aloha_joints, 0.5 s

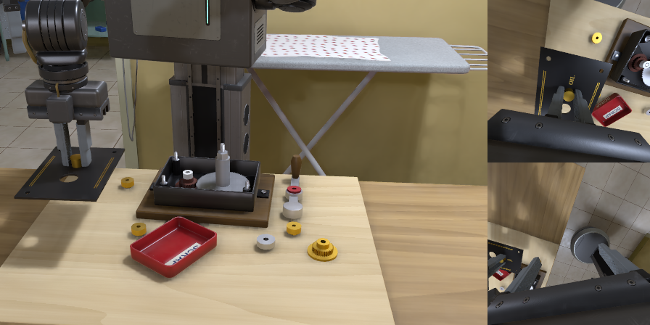R joints 144 23 -126 115 -59 40 -136, 458 -194 1137, 1 1 -100, -73 -68 -1, 110. L joints 113 -13 -133 54 -61 46 -8, 630 11 1004, 0 0 -100, -19 98 0, 19. Torso joints 711. Base. Camera 1326 458 1390, -87 -22 -45, -25 97 1
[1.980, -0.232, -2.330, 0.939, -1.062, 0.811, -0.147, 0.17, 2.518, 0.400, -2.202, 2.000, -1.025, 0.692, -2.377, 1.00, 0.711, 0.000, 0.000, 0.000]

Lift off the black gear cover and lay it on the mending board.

[1.798, -0.219, -2.260, 0.894, -1.088, 0.620, -0.193, 0.00, 2.522, 0.400, -2.200, 2.002, -1.026, 0.695, -2.374, 1.00, 0.710, 0.000, 0.000, 0.000]
